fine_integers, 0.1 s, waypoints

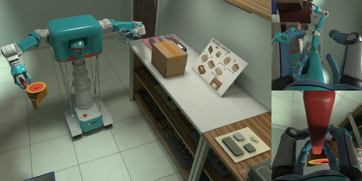R 635 -463 256, 40 13 -91, 42 86 31, 26, tips 0 -19 122, 20 0 122, 0 21 123, -20 0 122. L 346 293 295, 32 -95 5, 66 26 70, 66, tips 0 40 123, 40 0 123, 0 -39 123, -39 0 123. Base. Camera 1923 -407 1112, -70 37 -61, 45 89 2
63505,-46293,25590,6837,26680,3274,2634,0,-1864,12235,2046,0,12225,0,2110,12297,-2007,0,12227,34629,29251,29537,13043,8111,-3693,6558,0,3995,12325,3978,0,12302,0,-3903,12277,-3944,0,12338,0,0,0

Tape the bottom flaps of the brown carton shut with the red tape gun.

63455,-46225,25827,6800,26655,3215,1118,100,1127,10094,-2080,500,8631,300,-2192,8497,1992,400,8825,34538,29273,29561,13038,8085,-3668,6624,0,4087,12303,4005,0,12263,0,-3933,12282,-4019,0,12256,5017,-38,56
